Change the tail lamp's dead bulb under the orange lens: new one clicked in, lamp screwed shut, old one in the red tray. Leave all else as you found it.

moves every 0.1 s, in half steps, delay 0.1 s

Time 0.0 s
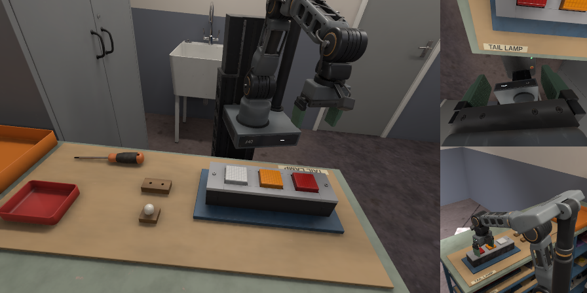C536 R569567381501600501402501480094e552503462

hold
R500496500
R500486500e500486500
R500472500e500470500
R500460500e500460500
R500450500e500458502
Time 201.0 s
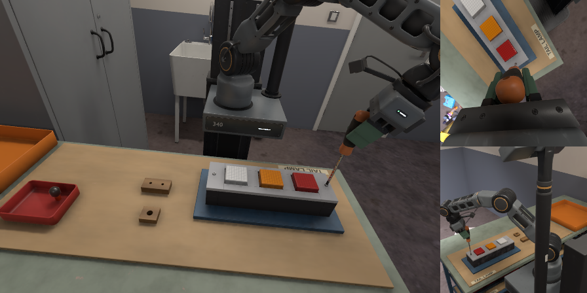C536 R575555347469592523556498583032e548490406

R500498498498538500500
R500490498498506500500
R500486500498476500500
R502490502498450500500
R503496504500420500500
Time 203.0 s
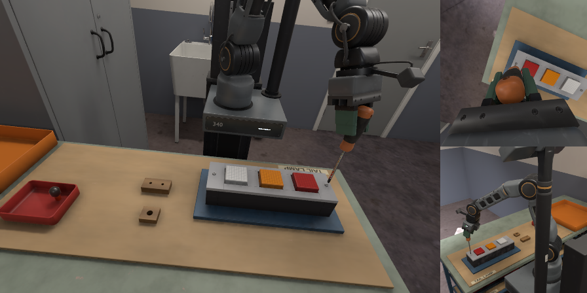C536 R574553348520592467416499446032e530471433

R498500498500414502500
R498500498500410502500
R499502496500402500500
R499502496500394500500
R499500496500388500500
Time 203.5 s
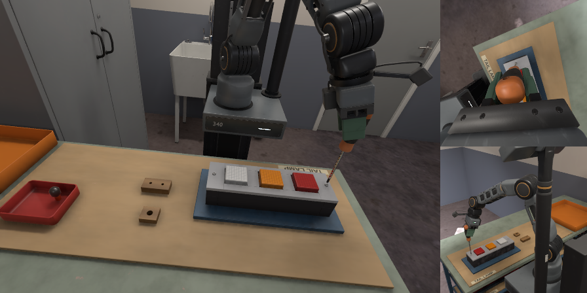C536 R574553348538592494486499401032e529473426

R499500496500392500500
R499500496500408500500
R500500498500430500500
R502500500500460500500
R500500500500486500500
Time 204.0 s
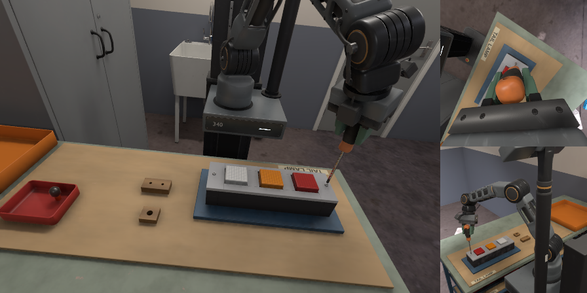C536 R574553347530592524564499423032e533480412

hold
hold
R500506500
R502510500
R502512500
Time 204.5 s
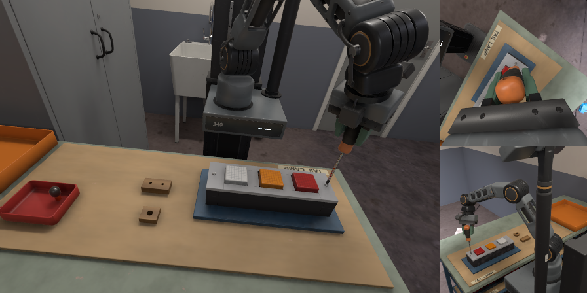C536 R574554347530592525566499424032e533481411

R500510500500504500500
R498506500498526500500
R498506502498552500500
R499506504498582500500
R501506504498602500500
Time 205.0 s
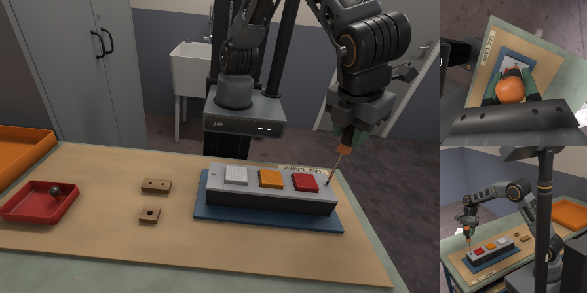C536 R574555347536592515543498410032e532479413

R501506504500612500500
R502506502500610500500
R502504502500602500500
R502504502500592500500
R502504500502586498500
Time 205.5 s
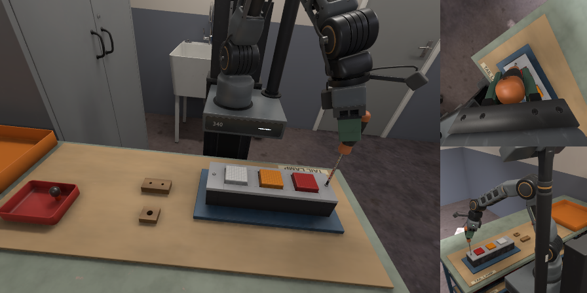C536 R574555348532592478448498415032e529472428

R502504500502582498500
R504504501500580498500
R504504501500580498500
R504504499500582498500
R504504499501584496500
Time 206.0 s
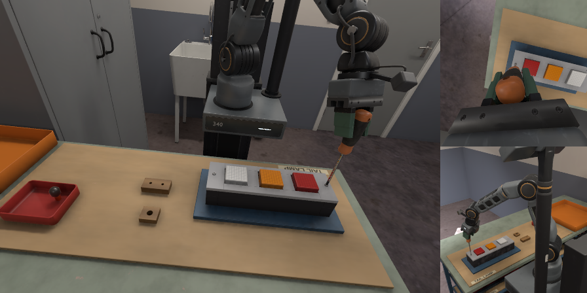C536 R574555349508592462403497474032e531471433

R504504497499594496500
R504504497499606496500
R504504497499612496500
R503504495497614496500
R503504495497612496500
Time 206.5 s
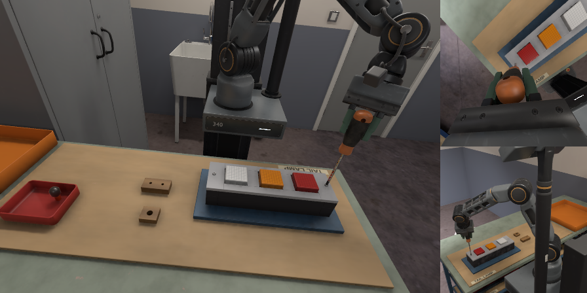C536 R575555348474592471423497564032e540475426

R503504495498612498500
R501504496497614496500
R499504496495614497500
R497504496496614499500
R497504494498612498500
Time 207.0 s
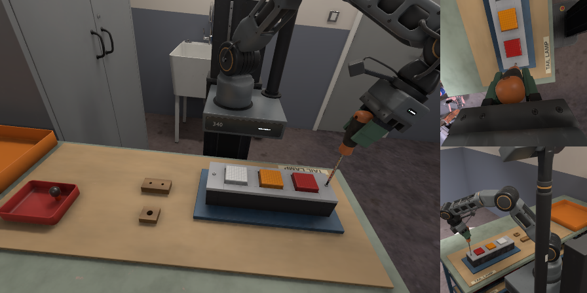C536 R576555347462592509518498598032e548486411

R497504496498594498500
R497504496498574498500
R500498498498542500500
R500490498498510500500
R500486500498480500500
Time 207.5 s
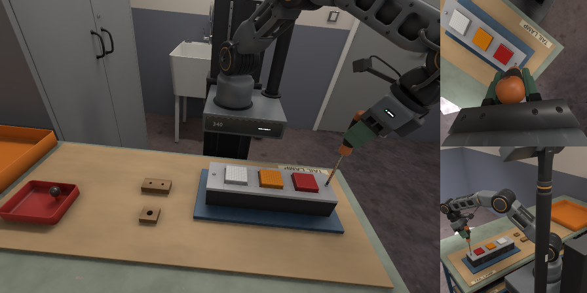C536 R575555346475592531574498567032e547492403

R500488502498456500500
R502496502500430500500
R504498501500410500500
R503498504500402500500
R501498506500400502500
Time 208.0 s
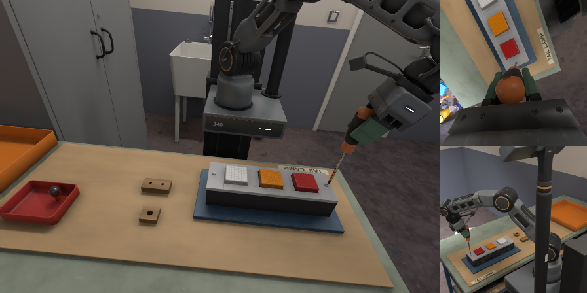C536 R576553347463592510524499597032e548488409

R501498504500398502500
R501498504500400500500
R499498504502398500500
R499500504502400502500
R498500502500400502500
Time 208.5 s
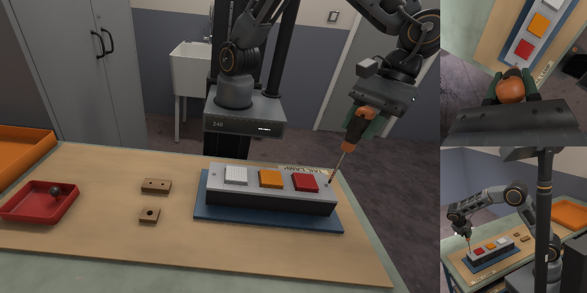C536 R576553348470592475434499575032e543478422

R496498503500400500500
R496498503502400500500
R496500503500404502500
R496500501500408502500
R496498499500414502500
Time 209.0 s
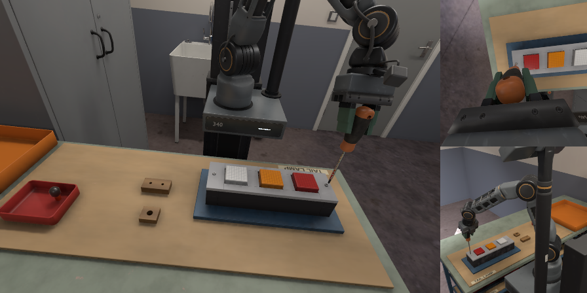C536 R575553349502592461400499492032e533472432

R496498499500422500500
R498500498500430500500
R498500500500446502500
R498500500500470502500
hold
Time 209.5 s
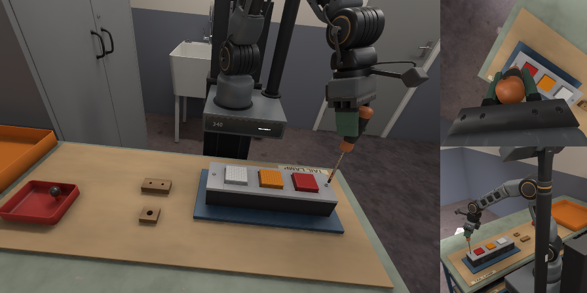C536 R574553348524592469424499436032e529471433

hold
R502508500
R502514498
R502516498
R500512500500502500500
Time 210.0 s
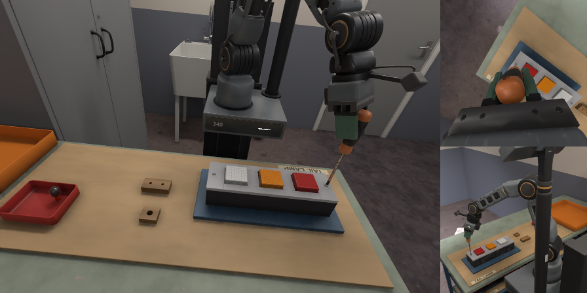C536 R574555348524592470425498434032e530471432

R500510500500518498500
R502510500500536498500
R504510501500554500500
R504510501500568498500
R504508499502574498500
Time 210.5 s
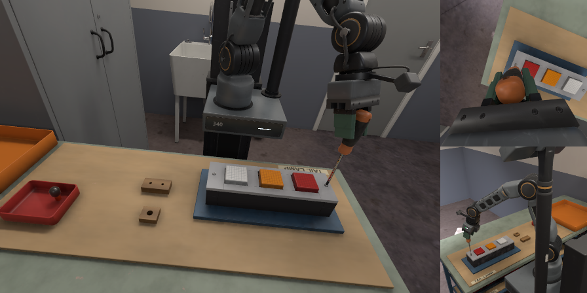C536 R574555348513592463408498461032e531471432

R504508497501574496500
R504508499501574496500
R504508499499576496500
R506508497499576496500
R506508497499574496500
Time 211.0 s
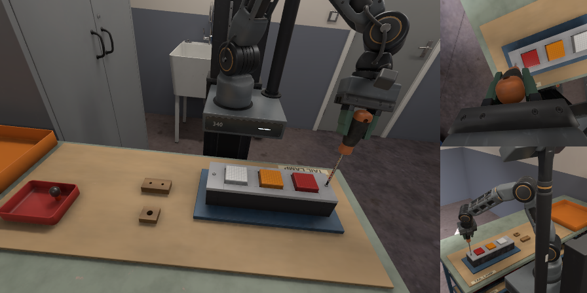C536 R575555348486592463405497530032e536473429

R504508497499562496500
R502508498499546496500
R502508500499526496500
hold
hold
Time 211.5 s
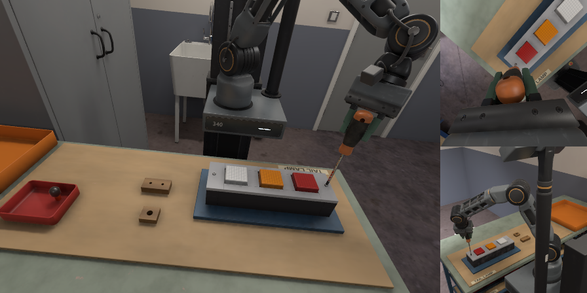C536 R575555348472592471425497566032e542476424

R502508498499502496500
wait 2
R504508497499536496500
R503508495499572496500
R503508495499586496500
R501510496497588494500
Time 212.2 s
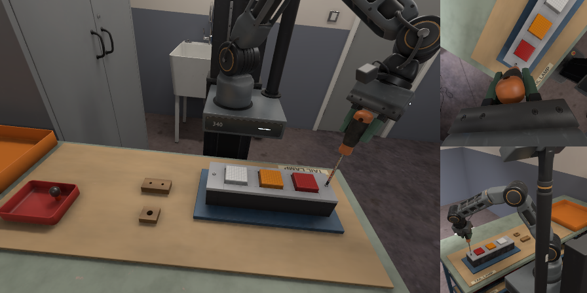C536 R576555348466592480444497583032e545479420

R501510496497590494500
R501510496497582496500
R502510498498554498500
hold
hold
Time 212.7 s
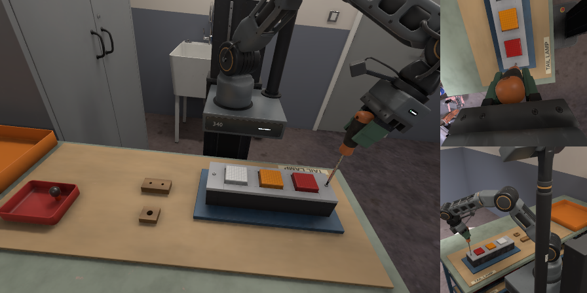C536 R576555347460592505508498600032e549486411

hold
R498504498499500494500
R494496499497496494500
R494486499497496494500
R490472499497492496500
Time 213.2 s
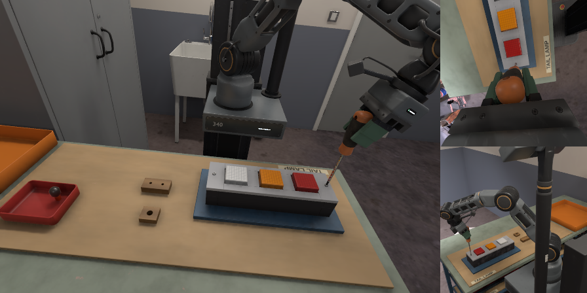C536 R575555347462592505508498600032e548485412

R468466504500468500500
R443468510500442502500
R423478515500428502500
R409488517500422502500
R402494518502420500500
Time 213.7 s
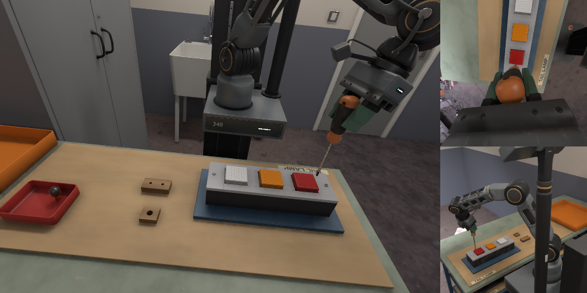C536 R564548349464593489470499595032e539476422

R400498520502422500500
R400500522500426502500
R400500522500430502500
R402498522500434502500
R402498524502436502500
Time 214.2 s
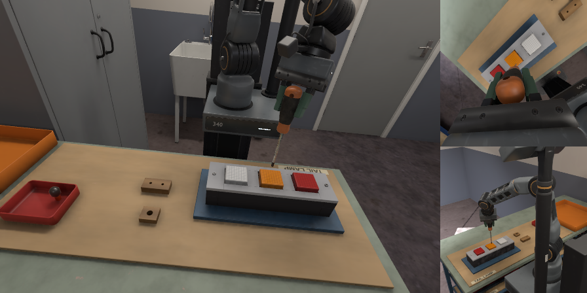C536 R537548354480593469415500552032e523468444

R411500525510442501500
R414502522516444500500
R413504524524444501500
R403506530535440503500
R400512532546438510500
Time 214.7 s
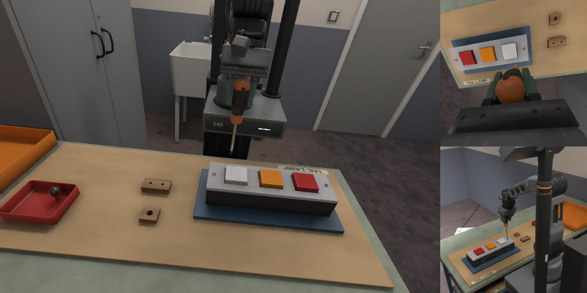C536 R512548361500596473400499499032e520468452

R400518532551438515500
R400528532553440521500
R399536530553440529500
R403546528549442535500
R407556525546444540500
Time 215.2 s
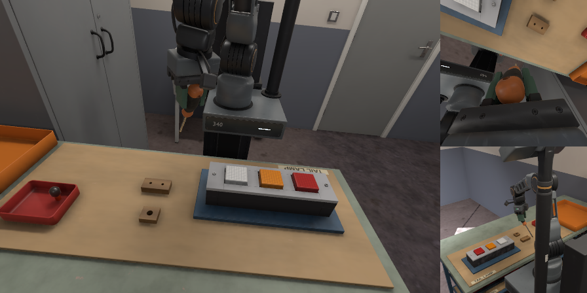C536 R484554369489598515417499445032e514470435

R410564521543444544500
R415568516535446546500
R419570513529448546500
R423574511523448545500
R426578506516446544500
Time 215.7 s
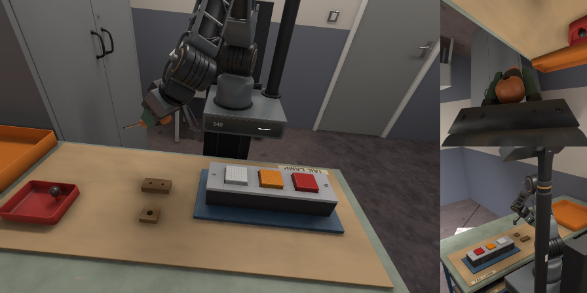C536 R460571376441575530454499411032e508476419

R432578504512444541500
R434578503507450535500
R434578505502466528500
R448572505501482518500
R476564499499492510500
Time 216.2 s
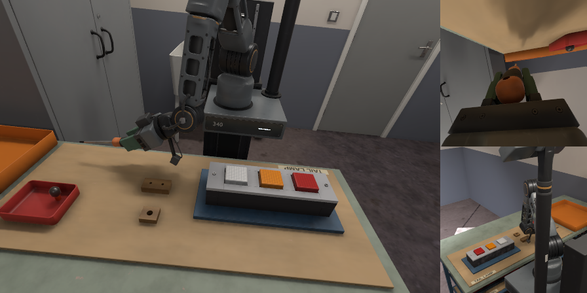C536 R440592378412547505495500400032e496490403

R495550497499496506500
R501532496
R501518496
R502512498
R502510498
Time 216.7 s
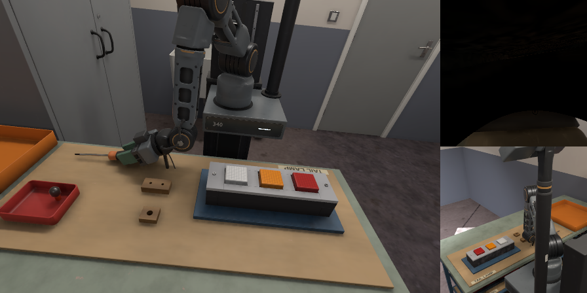C536 R436604379409542502498500400032e490501396

hold
hold
R500500500500500500528
hold
hold
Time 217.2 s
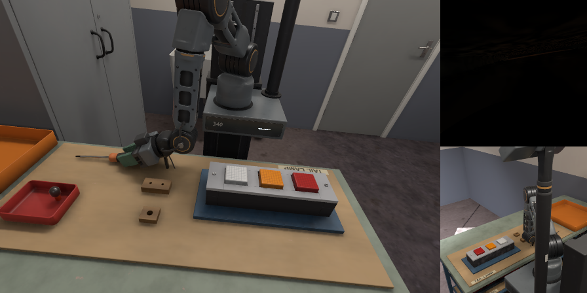C536 R436605378409542501499500400034e490502395

hold
hold
hold
hold
hold
R500480500
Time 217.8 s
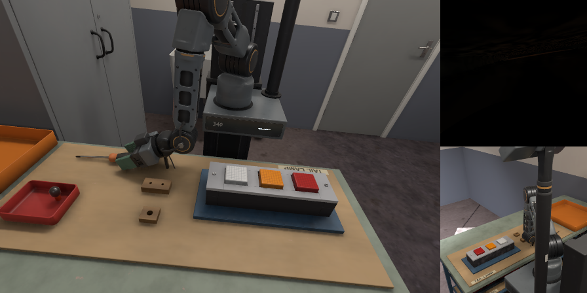C536 R436605378409542501499500400060e490502395

R500456500
R502434502
R505420505
R510416513
R517414518
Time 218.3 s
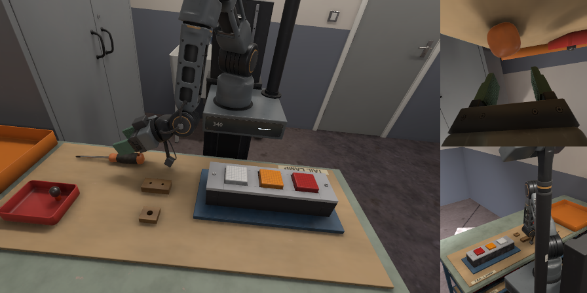C536 R437590379410543501499500400060e494491403

R521416521
R521424523
R517438522
R512452516
R507474507
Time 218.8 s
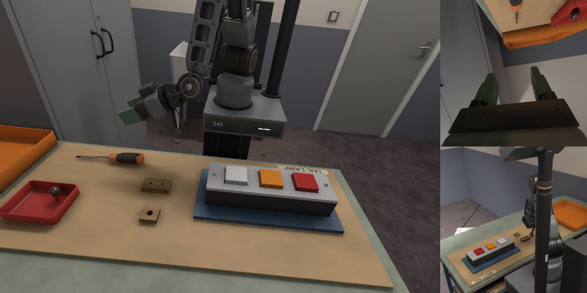C536 R442570385410543501499500400060e505476421

hold
hold
hold
hold
R500500500
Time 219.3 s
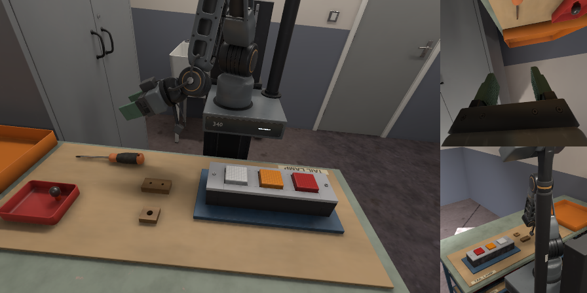C536 R443568386410543501499500400060e506474425

hold
hold
hold
hold
hold
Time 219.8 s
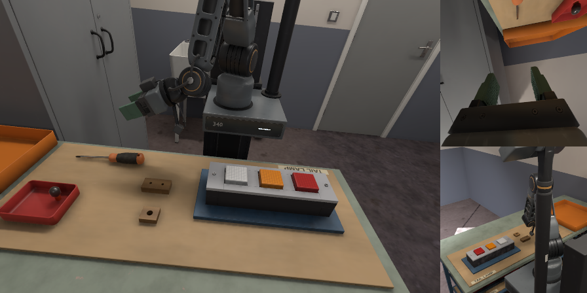C536 R443568385410543501498500400060e506474425

done
